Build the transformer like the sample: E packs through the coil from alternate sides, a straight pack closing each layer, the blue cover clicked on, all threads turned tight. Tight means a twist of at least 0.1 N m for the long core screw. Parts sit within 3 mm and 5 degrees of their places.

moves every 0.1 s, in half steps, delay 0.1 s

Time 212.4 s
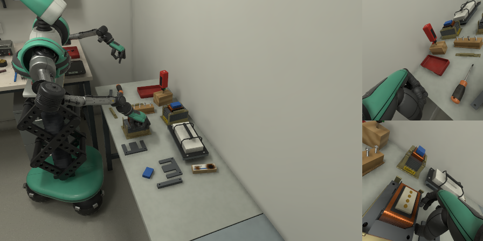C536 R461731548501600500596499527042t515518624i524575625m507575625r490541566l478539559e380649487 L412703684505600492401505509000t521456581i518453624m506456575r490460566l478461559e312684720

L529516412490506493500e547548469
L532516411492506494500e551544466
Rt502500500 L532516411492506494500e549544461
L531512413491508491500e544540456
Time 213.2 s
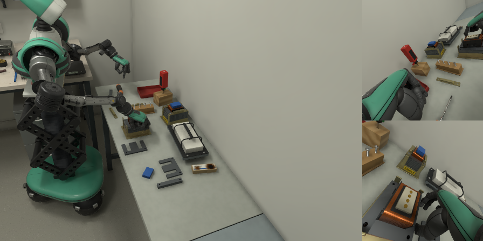C536 R461731548501600500596499527041t515519624i524575625m507575625r490541566l478539559e380649487 L425710645512597479403516518000t521456581i518453624m506456575r490460566l478461559e332702702

L529514412490508493500
Rt501500500 L529516412490508493500
L531516413493506492500
L532516411493506492500
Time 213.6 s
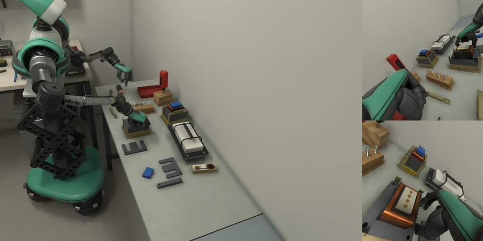C536 R461731548501600500596499527041t515519624i524575625m507575625r490541566l478539559e380649487 L431713625514595472405521523000t521456581i518453624m506456575r490460566l478461559e340707691

L529516412490506493500
L529514412490506493500
L531514413492506494500
L531516413492506494500e541494464
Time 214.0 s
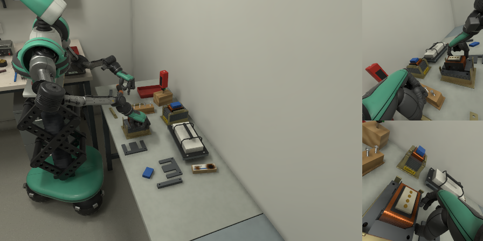C536 R461731548501600500596499527041t515519624i524575625m507575625r490541566l478539559e380649487 L438716606517592466407527526000t521456581i518453624m506456575r490460566l478461559e347709678

L531516413490506493500e541490468
L530520419490506493500
Rt502501501 L528530434493506497500
L526540453495504497500
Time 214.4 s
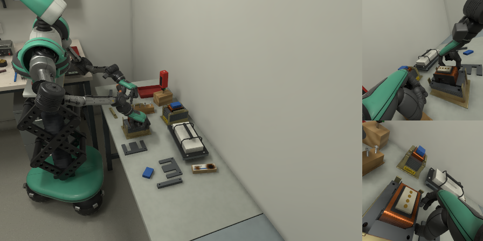C536 R461731548501600500596499527041t515519624i524575625m507575625r490541566l478539559e380649487 L444720587519589459410532529000t521456581i518453624m506456575r490460566l478461559e354707670

L521546472
L517548488
Rt501500500 L512542497
L508530497
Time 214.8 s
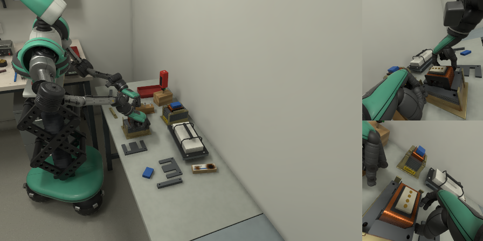C536 R461731548501600500596499527041t515519625i524575625m507575625r490541566l478539559e380649487 L449730581519589458410533529000t521456581i518453624m506456575r490460566l478461559e355708666

Rt501500499 L503514497
hold
hold
Rt501499500
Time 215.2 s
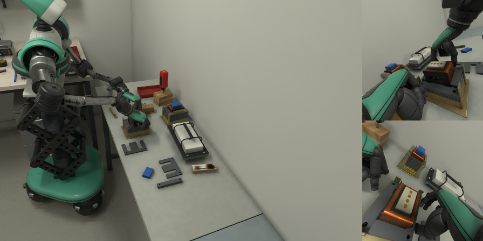C536 R461731548501600500596499527041t515519624i524575625m507575625r490541566l478539559e380649487 L449733581519588457410533529000t521456581i518453624m506456575r490460566l478461559e355708665

L501500503
hold
L498500499
L496502494
Rt501499500 L496502489
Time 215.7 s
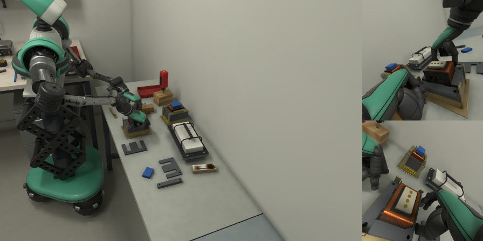C536 R461731548501600500596499527041t515519624i524575625m507575625r490541566l478539559e380650487 L449733581519588457410533529000t521456581i518453624m506456575r490460566l478461559e355708664

L499502488
L501502489
L501502489
L501502489
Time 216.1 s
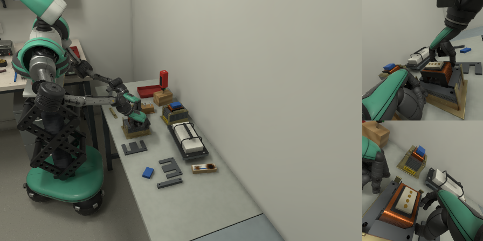C536 R461731548501600500596499527041t515519624i524575625m507575625r490541566l478539559e380650487 L449733578519588457410533529000t521456581i518453624m506456575r490460566l478461559e355708662

L502500490
L503498493e508496497
L504498491e513492501
L504500491e514492504
